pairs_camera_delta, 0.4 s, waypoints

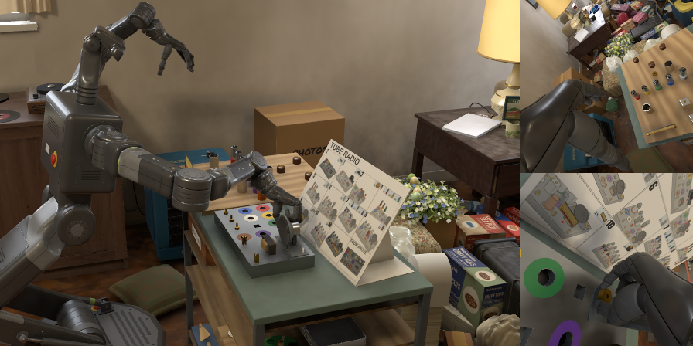R 85 170 2016, 4 100 1, 99 -4 11, 8, tips 15 30 124, 19 62 126, 7 45 69, -10 42 61, -21 40 56. L -294 -360 2379, -1 92 39, -88 18 -44, 96, tips 15 12 123, 21 -106 124, 4 -106 125, -13 -107 122, -28 -104 102. Base. Camera 1006, 1 -92 -39

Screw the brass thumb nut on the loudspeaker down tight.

R: position x=+0 y=+0 z=-2 rotation rx=-0.1 ry=+0.2 rz=-0.1 grip=+7 thumb thumb_x=+1 thumb_y=-6 thumb_z=+0 index index_x=-5 index_y=+6 index_z=-1 middle middle_x=+0 middle_y=+0 middle_z=-1 ring ring_x=+0 ring_y=+0 ring_z=+0 little little_x=+1 little_y=+0 little_z=-1 | L: position x=+0 y=+0 z=+0 | base forward=+0 left=+0 turn_left=+0.0
